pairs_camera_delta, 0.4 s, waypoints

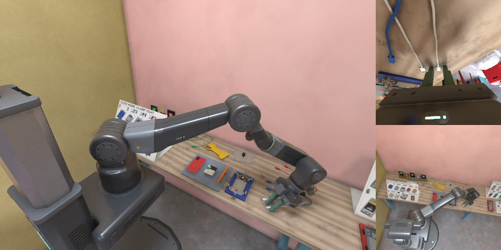R 349 342 785, -51 76 40, 12 52 -85, 22. Base. Camera 711, 2 -85 -52

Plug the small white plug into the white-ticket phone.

position x=+0 y=+0 z=+0 rotation rx=+0.0 ry=-0.1 rz=+0.1 grip=-22 | base forward=+0 left=+0 turn_left=+0.0
